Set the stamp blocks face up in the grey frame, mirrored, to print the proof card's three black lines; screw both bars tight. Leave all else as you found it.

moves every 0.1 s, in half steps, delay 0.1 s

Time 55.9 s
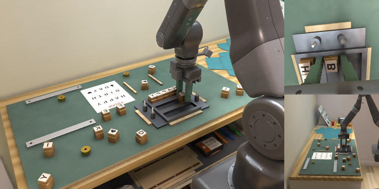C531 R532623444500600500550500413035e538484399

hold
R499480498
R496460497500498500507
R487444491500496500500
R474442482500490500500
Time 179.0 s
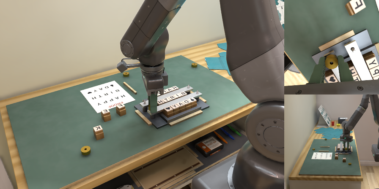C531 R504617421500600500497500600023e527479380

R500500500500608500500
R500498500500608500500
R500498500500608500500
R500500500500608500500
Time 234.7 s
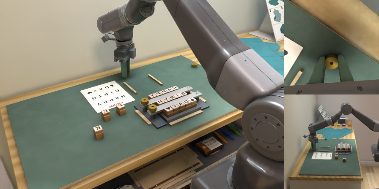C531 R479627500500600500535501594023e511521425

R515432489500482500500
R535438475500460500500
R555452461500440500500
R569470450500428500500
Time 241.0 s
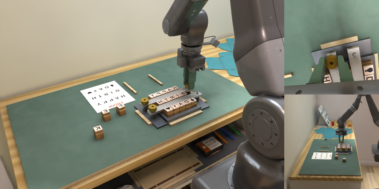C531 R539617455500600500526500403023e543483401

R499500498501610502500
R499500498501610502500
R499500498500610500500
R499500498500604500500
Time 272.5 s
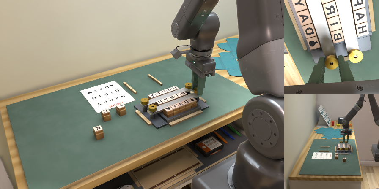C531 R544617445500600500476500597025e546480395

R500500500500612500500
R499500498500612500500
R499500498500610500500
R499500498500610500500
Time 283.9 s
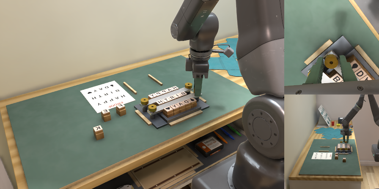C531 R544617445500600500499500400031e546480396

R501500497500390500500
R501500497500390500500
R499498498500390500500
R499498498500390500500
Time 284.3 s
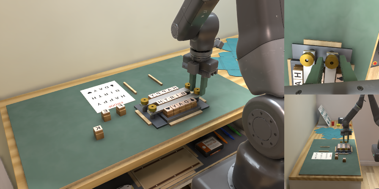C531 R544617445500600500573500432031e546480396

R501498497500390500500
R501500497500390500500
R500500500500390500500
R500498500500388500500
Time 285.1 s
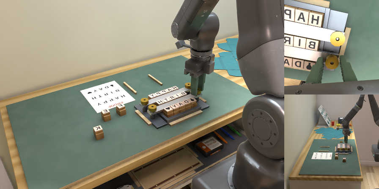C531 R544617445500600500560501580031e546480396

R500498500500390500500
R501500497502390499500
R501500497502390499500
R501498497500390500500
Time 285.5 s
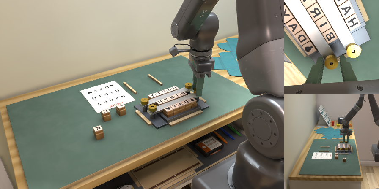C531 R544617445500600499492501600031e546480396

R500498500500390500500
R500498500500390500500
R501500497500390500500
R501500497500390500500
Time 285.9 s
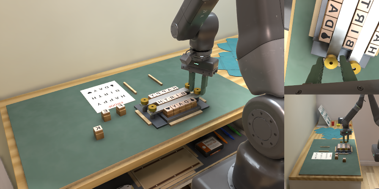C531 R544617445500600500415500552031e546480396

R501498497500396500500
R499498498500434500500
hold
hold
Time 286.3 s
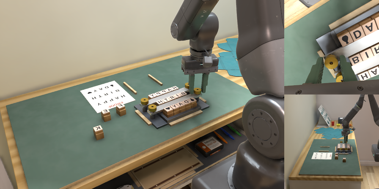C531 R544617444501600500401501486031e546480396

R502500499500500500468
hold
hold
R499498498
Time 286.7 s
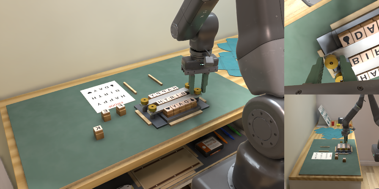C531 R544617445501600500401501484031e546480396

hold
hold
R499498498501508502500
R499498498501546502500
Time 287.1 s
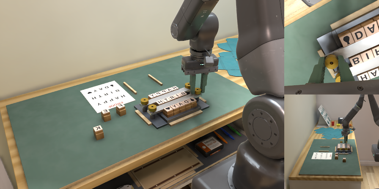C531 R544617445501600500401501485025e546480396

R499498498500588500500
R499498498500608500500
R499498498500610500500
R499498498500610500500
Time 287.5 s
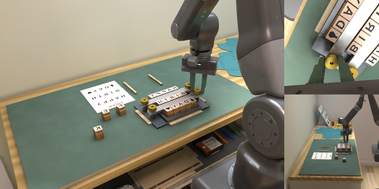C531 R545617445500600500412501548025e546480396

R499498498500610500500
R499498498500610500500
R499498498500610500500
R499498498500610500500
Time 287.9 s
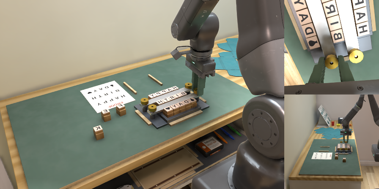C531 R545617445500600499476501597025e546480396

R499498498500610500500
R499498498500610500500
R499498498500612500500
R499498498500612500500
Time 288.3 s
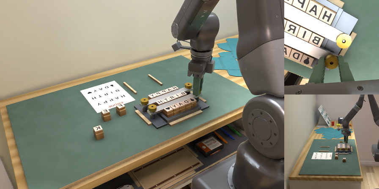C531 R545617445500600500556501583025e546480396

R499498498500610500500
R499498498500610500500
R499498498500610500500
R499498498500610500500
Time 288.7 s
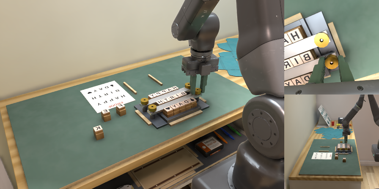C531 R544617445500600500599500514025e546480396

R499498498500610500500
R499498498500610500500
R499498498500610500500
R499498498500610500500
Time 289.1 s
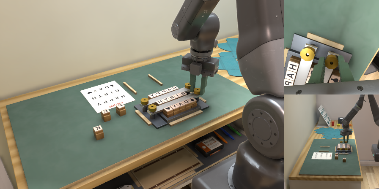C531 R544617445500600500577500436025e546480396

R499498498500610500500
R499498498500610500500
R499498498500610500500
R499498498500610500500
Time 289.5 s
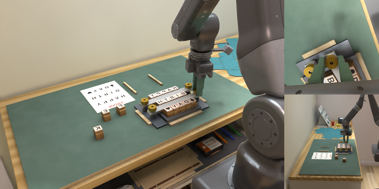C531 R544617445500600501515501401025e546480396

R499498498498610501500
R499498498498610501500
R499498498500604500500
R499498498500564500500
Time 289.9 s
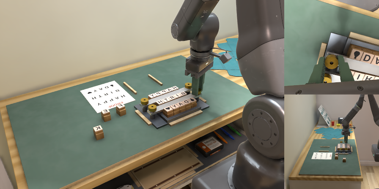C531 R544617445500600500430500429024e546480396

R499498498500522500500
R499498498500504500500
hold
R499498498500500500510
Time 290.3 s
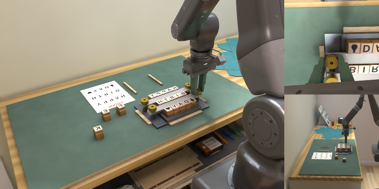C531 R544617445500600500417500444024e546480396

R499498498500498500507
hold
hold
R499498498500500500500
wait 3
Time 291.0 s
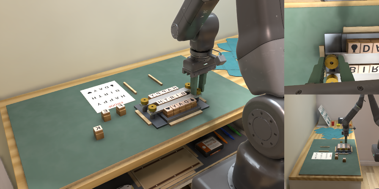C531 R544617445500600500417500444031e546480396

R501500497500492500500
R501500497500454500500
R501498497500412500500
R502498499500394500500
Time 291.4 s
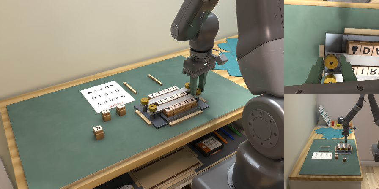C531 R544617445500600500421500438031e546480396

R502498499500392500500
R499500498500392500500
R499500498500392500500
R501500497500390500500
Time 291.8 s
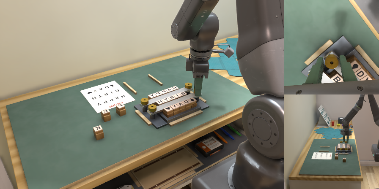C531 R544617445500600500498500400031e546480396

R502498499500390500500
R499498498500392500500
R499498498500392500500
R501500497500390500500
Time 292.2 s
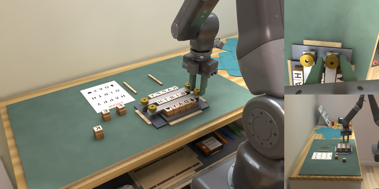C531 R544617445500600500572500431031e546480396

R502500499500390500500
R500498500500392500500
R499498498500392500500
R501498497500390500500
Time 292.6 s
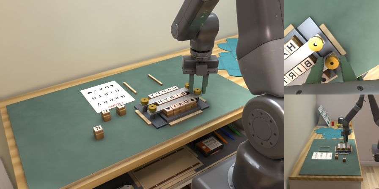C531 R544617445500600500600500506031e546480396

R501500497500390500500
R501500497500392500500
R499498498500392500500
R500498500500390500500
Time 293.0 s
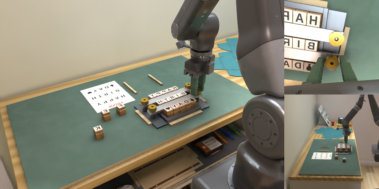C531 R544617445500600500563500578031e546480396

R502498499500390500500
R501500497500392500500
R501500497500400500500
R499500498500436500500
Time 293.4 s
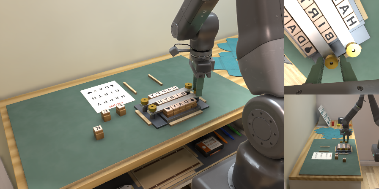C531 R544617445500600499486501599031e546480396

hold
hold
R502498499503500501468
hold
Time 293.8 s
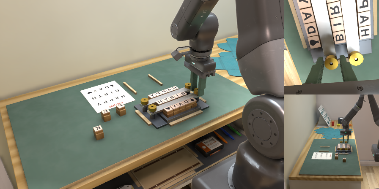C531 R544617445500600499459501591031e546480396

R501498497500500500500
hold
hold
hold
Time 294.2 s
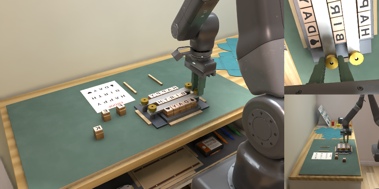C531 R544617445500600500458500591024e546480396

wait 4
R500500500
hold
hold
R500500500500546500500
R500500500500592500500
R500500500500608500500
R500500500500610500500
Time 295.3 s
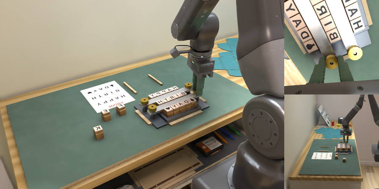C531 R544617445500600500491500600023e546480396

R500500500500610500500
R500500500500610500500
R500500500500610500500
R500500500500610500500
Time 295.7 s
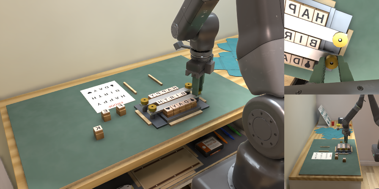C531 R544617445500600500567500574023e546480396

R500500500500610500500
R499500498500608500500
R499500498500608500500
R499500498500610500500
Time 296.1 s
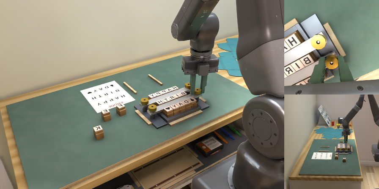C531 R544617445500600500600500500023e546480396

R499500498500610500500
R499500498500610500500
R499500498500612500500
R500500500500606500500
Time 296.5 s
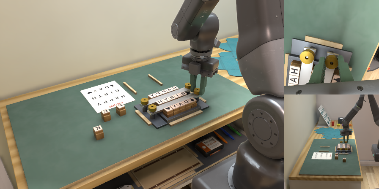C531 R545617445500600500569500428023e546480396

R500500500500570500500
hold
R500500500501512502500
hold
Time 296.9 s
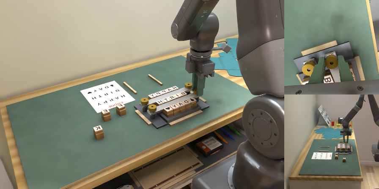C531 R544617445500600500529500404024e546480396

hold
R500500500502506499510
R500500500502506499508
hold
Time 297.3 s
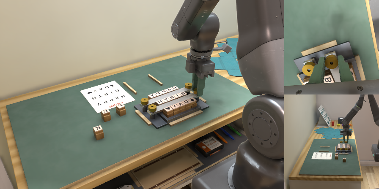C531 R544617445500600500527500404024e546480396

hold
hold
hold
hold
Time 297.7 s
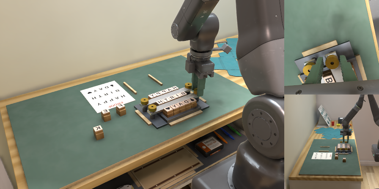C531 R544618445500600500525500403032e546480396

hold
hold
R501482497
R501462497500500500538
R501442497
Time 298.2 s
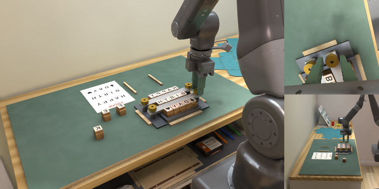C531 R544615445500600500525500403032e546479395

R499430494
R502422486
R506420475
R507424468
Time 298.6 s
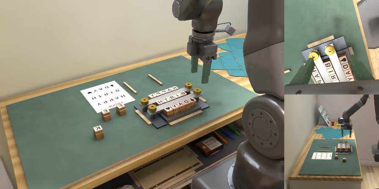C531 R545600443500600501525501403070e551474382

R507432463
R507448468
R504466476
R503484488
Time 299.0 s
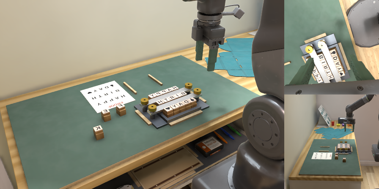C531 R546587436500600501525501403070e557469366

hold
R500500500
hold
hold
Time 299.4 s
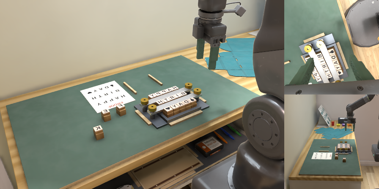C531 R546585435500600500525500403070e558468364

hold
hold
hold
hold
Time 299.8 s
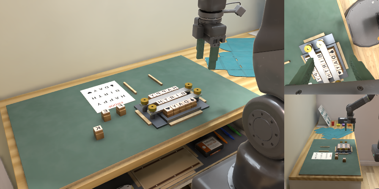C531 R546585435500600500525500403070e558468364

hold
hold
hold
hold
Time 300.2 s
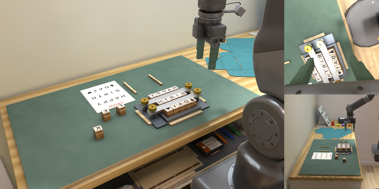C531 R546585435500600500525500403070e558468364

done
